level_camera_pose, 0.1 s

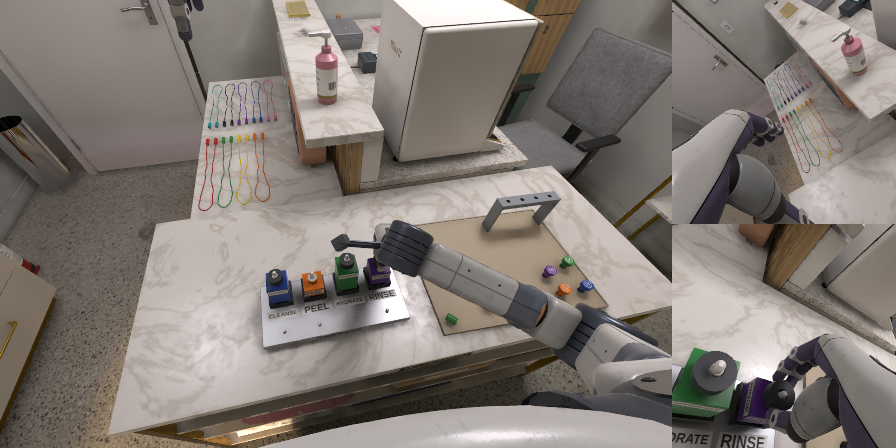R 102 577 367, -1 100 0, 10 0 99, 26, tips 14 25 124, 24 66 125, 6 66 125, -11 43 56, -22 42 51. L -195 128 465, 0 100 0, 20 0 -98, 96, tips 15 12 123, 21 -106 124, 4 -106 125, -13 -107 122, -28 -104 102. Base. Camera 688, 0 77 63, 100 0 0
R525644342499600500510500599026t500500500i500500500m500500500r500500500l500500500 L451532366500600500520500402096t500500500i500500500m500500500r500500500l500500500 B500500500

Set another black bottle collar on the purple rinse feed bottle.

R526644342500600500494500600030t500497500i500503500m500503500 L451532366500600500521500402096
